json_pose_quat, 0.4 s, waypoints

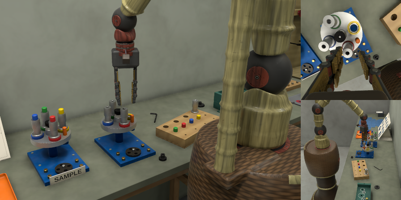R 480 155 212, 0 -1 -100, -44 -90 0, 38. Base. Camera -416 675 618, 76 -53 -37, -57 -82 1
{"arm": {"position": [0.480, 0.155, 0.212], "rotation": [0.003, 0.974, -0.225, 0.002], "gripper": 0.038}, "base": [0.000, 0.000, 0.000]}

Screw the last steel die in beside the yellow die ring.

{"arm": {"position": [0.496, 0.025, 0.224], "rotation": [0.003, 1.000, 0.014, -0.001]}}
